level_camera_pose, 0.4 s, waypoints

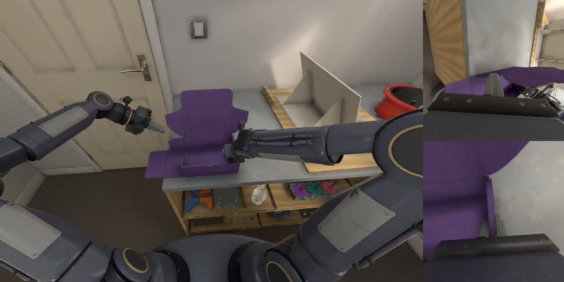R 96 537 410, -4 87 50, 100 0 8, 9. L -205 451 469, 69 69 22, 71 -71 0, 0. Base. Head -4 48. Camera 560, 0 74 67, 100 0 0
R524634353496587550600500508009 L449613367569569522571429500000 B500500500 E500500

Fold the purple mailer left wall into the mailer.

R524635353496585553600500507007 L449627370568567529571430497000
